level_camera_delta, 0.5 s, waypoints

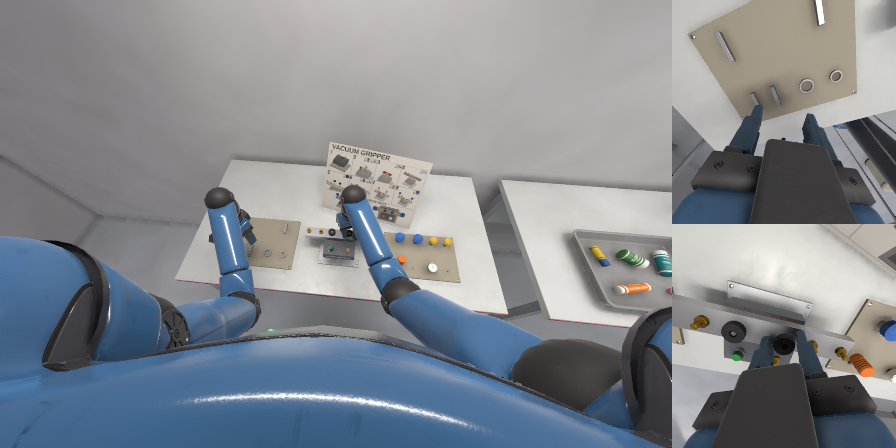R 52 776 425, 0 100 0, 94 0 33, 36. L -337 751 396, 0 100 0, 81 0 -58, 59. Base. Head 6 59. Camera 894, 0 86 51, 100 0 0

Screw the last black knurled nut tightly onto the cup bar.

R500500500500373500500 L500500500 B500500500
